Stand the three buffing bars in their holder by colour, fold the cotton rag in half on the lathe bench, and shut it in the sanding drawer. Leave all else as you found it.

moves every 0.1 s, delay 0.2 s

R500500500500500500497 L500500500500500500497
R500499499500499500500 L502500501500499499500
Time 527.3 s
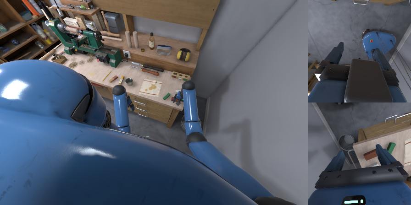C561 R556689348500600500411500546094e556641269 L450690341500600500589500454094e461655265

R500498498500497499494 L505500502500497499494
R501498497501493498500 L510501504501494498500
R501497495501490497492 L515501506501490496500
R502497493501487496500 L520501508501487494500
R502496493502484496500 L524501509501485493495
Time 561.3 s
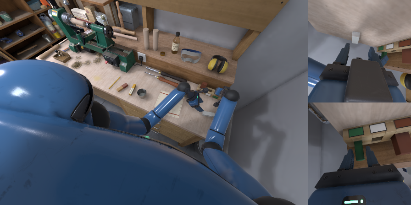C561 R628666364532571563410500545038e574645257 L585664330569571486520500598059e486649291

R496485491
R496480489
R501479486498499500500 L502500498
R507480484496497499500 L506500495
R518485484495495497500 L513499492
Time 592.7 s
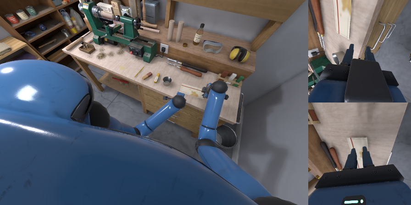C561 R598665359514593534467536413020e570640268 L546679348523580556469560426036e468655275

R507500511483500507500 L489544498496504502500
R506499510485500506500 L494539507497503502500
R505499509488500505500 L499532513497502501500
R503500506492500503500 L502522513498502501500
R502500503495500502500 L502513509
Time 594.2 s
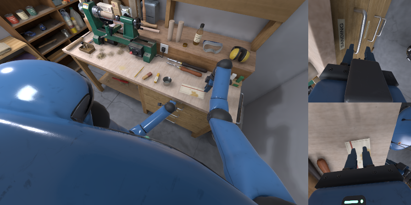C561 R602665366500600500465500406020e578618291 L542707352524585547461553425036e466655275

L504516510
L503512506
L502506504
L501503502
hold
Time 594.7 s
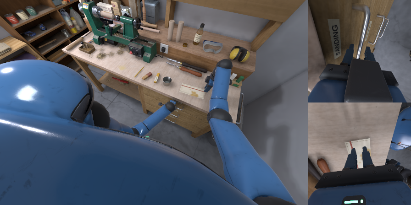C561 R602665366500600500465500406020e578618291 L544715357524585547461553424036e470654278

L499499500500499500500
L499499500500499500464
L500500499
hold
hold
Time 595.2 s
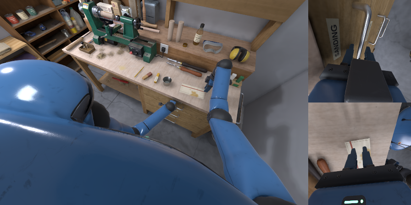C561 R602665366500600500465500406020e578618291 L544716358524585547462553424036e470654278

hold
hold
hold
L499500499500500500500
hold
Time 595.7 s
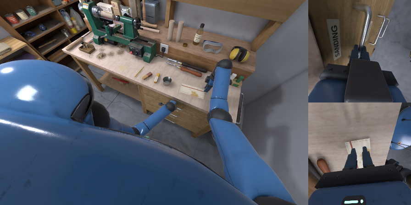C561 R602665366500600500465500406020e578618291 L544716358524585548462553424012e470654278

hold
L498500497
L496500493
L492500484499500501500
L487501475497500501500
L483501466496500502500
L480501459495500502500
L478501455495500502500
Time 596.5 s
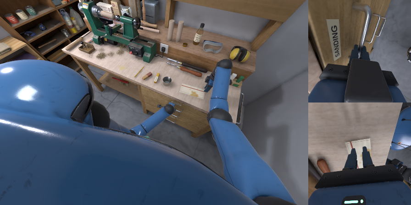C561 R602665366500600500465500406020e578618290 L539716347523586545461551423012e464655273

L477501453495500502500
L477501452494500503500
L477501452494500503500
L477501452494500502500
L478501452494500502500
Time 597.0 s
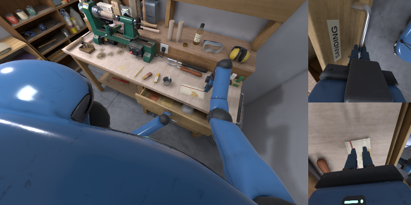C561 R602665366500600500465500406020e578617290 L528716325519590540459544420012e447654262

L480501455494500502500
L482501459495500502500
L486501466495500501500
L490501474496500501500
L494501482
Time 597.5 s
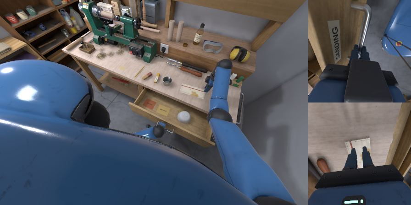C561 R602665366500600500465500406020e579618290 L517716304516593534458537417012e432650261

L497502488497500500500
L500502493
hold
hold
L500500499500500500500
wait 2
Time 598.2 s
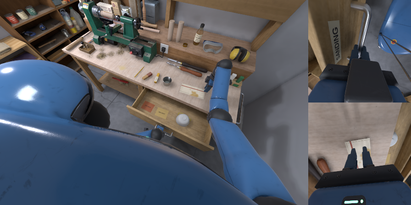C561 R602665366500600500465500406020e578618290 L514716300515593532458536417012e429649262

hold
L500500500
hold
hold
hold
L500500500500500500522
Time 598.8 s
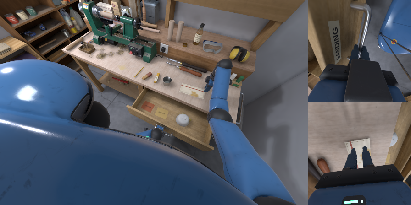C561 R602665366500600500465500406020e578618291 L514716300515593532458536417012e429649262

hold
hold
hold
hold
hold
R499500499 L500499499
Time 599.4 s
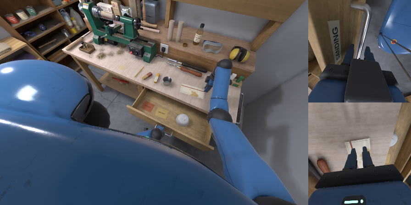C561 R602665366500600500465500406020e578618291 L514716300515593532458536417034e429649262

R496501496 L500496496499500500500
R492503494 L499492493498500500500
R490503492 L498484491
R490503491 L497475491
R492503493 L498468492
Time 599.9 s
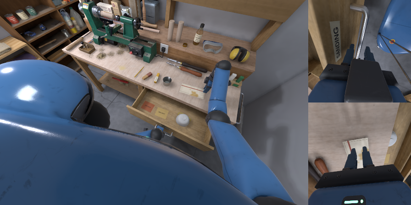C561 R599666364500600500464500407020e576621288 L514712298515594531458534416034e427648263

R494503495 L500464494500500500497
R497501497 L507465501499500500497
L515468510498500501500
L523472519498499501500
L529476526498499502500
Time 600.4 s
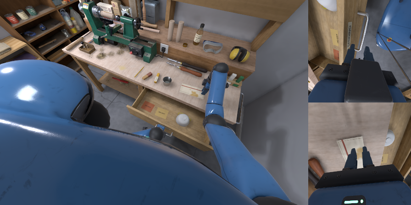C561 R597667362500600500465500406020e575624286 L516693297515594529457533416031e430650264

L532479531497499502500
L533480533497498501496
L532481534497498501500
L531481535497499502500
L530481535497499502500
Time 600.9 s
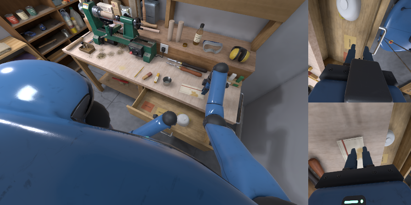C561 R597667362500600500465500406020e575624286 L533682314512596524459527413027e459655269

L529482536497499502496
L529483537496499501500
L528484539496498501500
L525485540496498502500
L523486541496498502500
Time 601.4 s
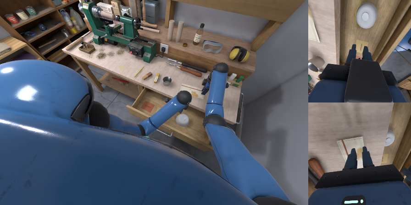C561 R597667362500600500465500406020e575624286 L551671337508598516460518410023e485650286

L521488542496498502500
L518491544495498502497
L514494545495498502500
L509496545495498502500
L504499540495498502500
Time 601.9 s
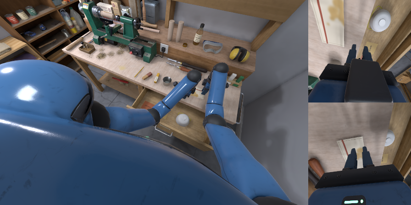C561 R597667362500600500465500406020e575624286 L561666361502600506463507407023e502636306

L501502533496499501500
L499503523498499501500
L498502514499499500500
hold
L499500501500500500500
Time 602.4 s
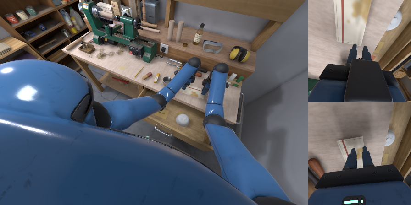C561 R597667361500600500465500406020e575624286 L561667375500600500465500406020e507625318

hold
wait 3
L501500499
hold
L501500500
hold
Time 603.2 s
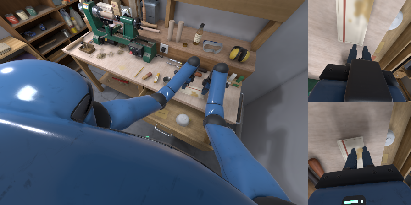C561 R597667362500600500465500406020e575624286 L561667375500600500465500406020e507625318

hold
R500501499
R500506497 L499505498
R500512496 L499512495
R500520494 L500521493
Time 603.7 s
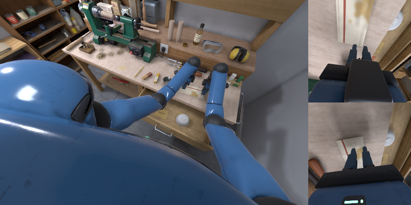C561 R597669361500600500465500406020e575625286 L561668375500600500465500406020e507625318

R500527493 L500527493
R500526494 L500525495
R500519497 L500519497
R500512499 L500512499
R500506500 L499506500
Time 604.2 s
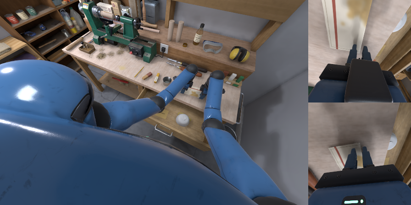C561 R597681358500600500465500406020e574629282 L561681372500600500465500406020e505629315

hold
hold
R500502500500499500480 L500502500500500500480
hold
hold
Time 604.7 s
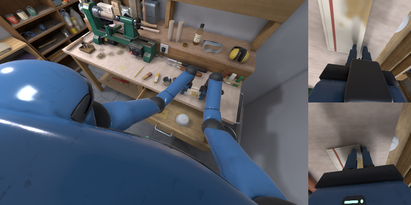C561 R597682359500600500465501406020e574629282 L561682372500600501465501406020e505629315

hold
hold
hold
hold
hold
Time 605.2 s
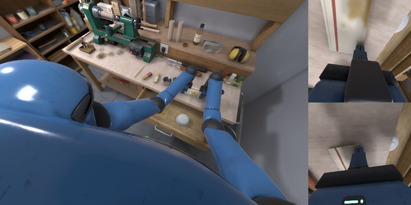C561 R597681359501600501465501406002e574629282 L562681372501600501465501406002e505629315

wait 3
R500499500501500500500 L500497501501500500500
R501491501502500500500 L500490502502500500500
R501478502505501498500 L501478503505500498500
R500468501508501497500 L500468501508501497500
R497465493511501496500 L497464494511501496500
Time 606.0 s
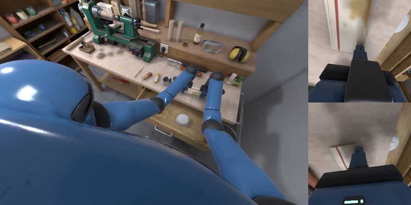C561 R597675359502600506465507407002e573630280 L561675373503600506465507407002e504630313

R494465486512501495500 L494465488512501496500
R488471481512502495500 L489471484512502496500
R482478481511503496500 L483478484511503496500
R473488485508502497500 L473488489509502497500
R464496491505502497500 L465497494506502498500
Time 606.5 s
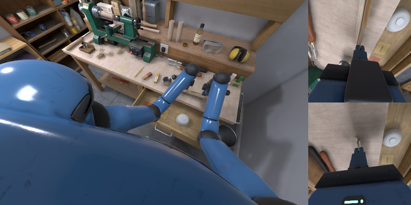C561 R591659351511595528463530412002e568641268 L555659366512595527463530412002e497640304

R459502494503503498500 L460503497503502498500
R456505496503502499500 L457505499502502499500
R456506496503502499500 L457506499503502499500
R457506495502502499500 L458506498503502499500
R457506496502502499500 L458506498503502500500
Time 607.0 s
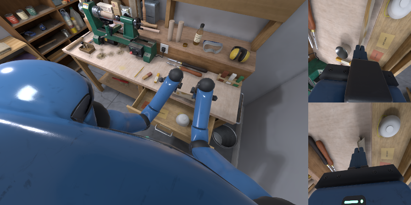C561 R568661348516593533461537416002e558646260 L533661364516593533461537416002e482649295

R458508496503502499500 L459507499503502500500
R465513497 L466514499
R473521497501501500500 L474522499501501500500
R485531499500501501500 L485531500500501500500
R494539499499501501500 L494539500499500501500
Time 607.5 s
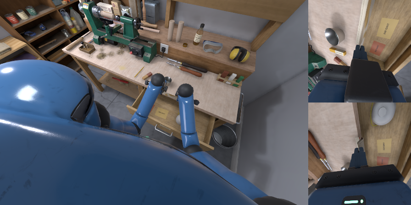C561 R550667347518592535459540418002e551648255 L516667364518592536459540418002e469653284

R499544499498500501500 L499543500498500501500
R501544500498500501500 L501544500498500501500
R501545500498500501500 L500545500499500501500
R500544499499500501500 L499544499499500501500
R499542497498500502500 L498542496497500501500
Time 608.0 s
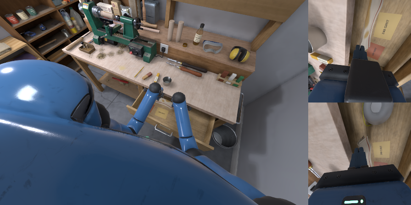C561 R548691346517593532458536417002e551650250 L514691364516593532458536417002e465654278

R497540493496500502500 L497539493496500502500
R495536488495500503500 L494535488495500503500
R492532483493500504500 L492531483494500503500
R490527480493500504500 L490527480493500504500
R489524479493500504500 L489524479492500504500
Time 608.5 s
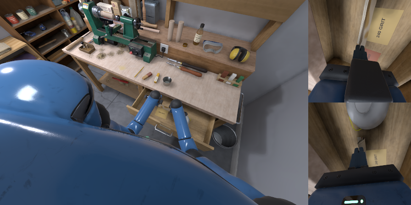C561 R546712341512596524456527414002e551650249 L511712359512596524457527414002e464655276

R489521478493500504500 L489522478493500504500
R489518478493500503500 L489519478493500503500
R490515480493500503500 L489515480493500503500
R491512482494500503500 L490511482494500503500
R494508486496500502500 L493508486496500503500
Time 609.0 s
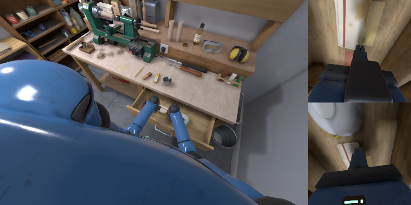C561 R540723330506599511455512412002e551651246 L505723348506599511455512411002e462655273

R496504491497500502500 L496504492497500502500
R498501496 L498502497
hold
R500500500
L500499500
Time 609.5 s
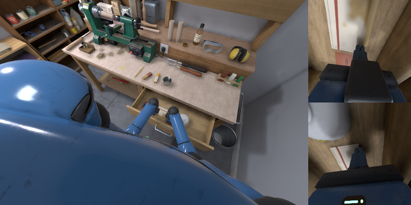C561 R538726326503600507455507411002e551652245 L503726343503600506455507411002e461655272

R500500500500500500526 L500499500500500500526
hold
hold
hold
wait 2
R500499500 L500499499
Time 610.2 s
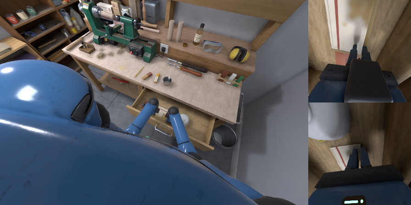C561 R538726326503600507455507411026e551652245 L503726344503600506455507411028e461655272

R500496500 L500496499
R500491500 L500491500
R500483501 L500484501
R501476502501500499500 L501476501501501499500
R502468503502500498500 L502468503502501499500
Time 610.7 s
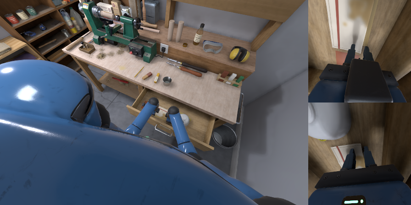C561 R538723326503600507455507411028e551652244 L503723343503600506455507411028e461655271

R503460504503500498505 L502461504503500498500
R504455507504500498500 L503455506505500497500
R505453509505500497528 L504454505506500497503
R509452510505500497500 L505458499505500498500
R513453510505500497540 L505464491505500498505
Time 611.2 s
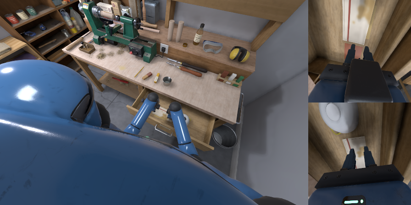C561 R539702329506599513455514412028e551652243 L505702346507599513455515412028e460655270

R519456511504500498539 L505473479505500498500
R525459512503500498535 L505482467504500498507
R531463512502500498500 L505491458503500498500
R535468513502500499500 L504498453503500498500
R536474513502500499500 L504503450503500498500
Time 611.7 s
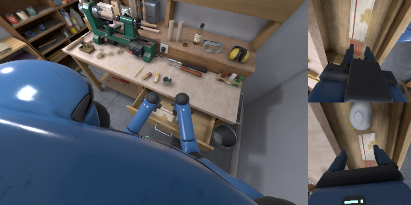C561 R551676335511597521456523413094e553650250 L507687332511597522456525414035e452654261

R534480512502500498500 L504506450503500498500
R527486510502500498500 L504509451502500498500
R519492507 L504512453502500498500
R511496504 L505518459502500498500
R504499502501500500500 L505523467502500499500
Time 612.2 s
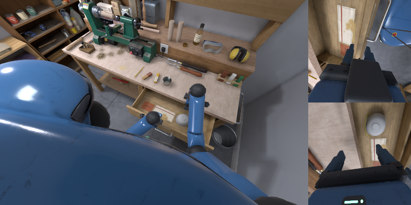C561 R567666341512596524456527414094e557648257 L509689308514595528457531415035e430649256

R501500501 L505525478501500499500
L505524488
L504519496
L503514500
L501507501
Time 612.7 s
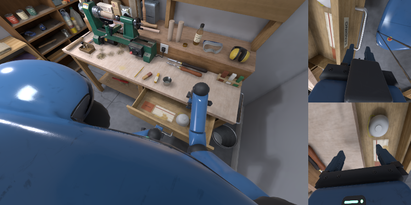C561 R569666342512596525456528414094e558647257 L512702295515594531457534416035e424647264

hold
hold
L501504501
L502509503
L503516506
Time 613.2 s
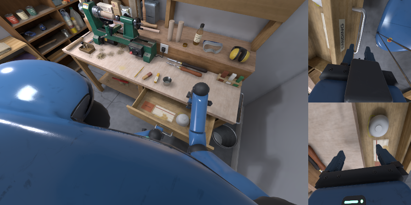C561 R569666342512596525456528414094e558647257 L512704295515594530457534416035e425648264

L503521508501501500475
L505520510
L507516513501500499474
L510510519502500499500
L514504526502500499500
